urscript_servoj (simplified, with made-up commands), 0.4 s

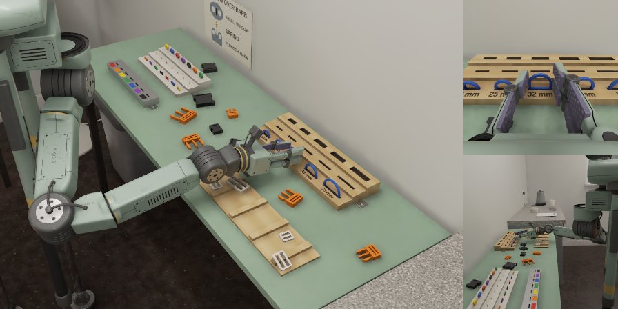R joints 108 65 -93 121 -100 23 -13, 747 -212 50, 94 28 -21, 29 -96 0, 39. Torso joints 587. Base. Camera 306 -1285 901, 21 77 -60, 97 -26 0
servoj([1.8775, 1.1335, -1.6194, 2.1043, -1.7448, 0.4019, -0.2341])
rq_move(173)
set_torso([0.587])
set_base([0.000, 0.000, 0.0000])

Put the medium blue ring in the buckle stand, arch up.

servoj([1.8798, 1.1273, -1.6294, 2.1005, -1.7455, 0.3971, -0.2454])
rq_move(185)
set_base([0.000, 0.000, 0.0002])
